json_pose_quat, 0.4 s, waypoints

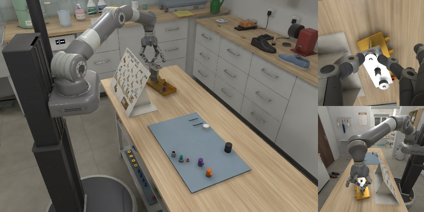R 487 622 172, 0 0 -100, 100 2 0, 26, tips 0 -26 175, 30 98 175, 0 24 178, -30 96 176. Base. Camera 269 -1061 936, 14 81 -57, 99 -17 0
{"arm": {"position": [0.487, 0.622, 0.172], "rotation": [0.001, 0.698, 0.716, 0.002], "gripper": 0.026, "thumb": [0.000, -0.026, 0.175], "index": [0.030, 0.098, 0.175], "middle": [0.000, 0.024, 0.178], "ring": [-0.030, 0.096, 0.176]}, "base": [0.000, 0.000, 0.000]}

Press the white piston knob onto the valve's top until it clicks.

{"arm": {"position": [0.494, 0.601, 0.202], "gripper": 0.044, "thumb": [0.000, -0.035, 0.176], "index": [0.030, 0.121, 0.160], "middle": [0.000, 0.032, 0.178], "ring": [-0.030, 0.121, 0.160]}}
